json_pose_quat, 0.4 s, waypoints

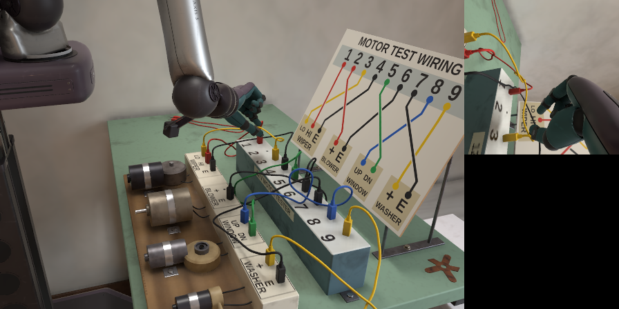R 474 -169 163, 70 5 -71, 25 92 31, 9, tips 15 30 124, 15 64 125, 7 43 74, -10 40 66, -21 39 59. Base. Camera 148 -930 489, 30 85 -43, 94 -33 0
{"arm": {"position": [0.474, -0.169, 0.163], "rotation": [0.369, 0.177, 0.907, 0.097], "gripper": 0.009, "thumb": [0.015, 0.030, 0.124], "index": [0.015, 0.064, 0.125], "middle": [0.007, 0.043, 0.074], "ring": [-0.010, 0.040, 0.066], "little": [-0.021, 0.039, 0.059]}, "base": [0.000, 0.000, 0.000]}

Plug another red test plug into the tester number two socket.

{"arm": {"position": [0.451, -0.014, 0.201], "rotation": [0.172, 0.243, 0.953, 0.059], "gripper": 0.008, "middle": [0.006, 0.044, 0.073]}}
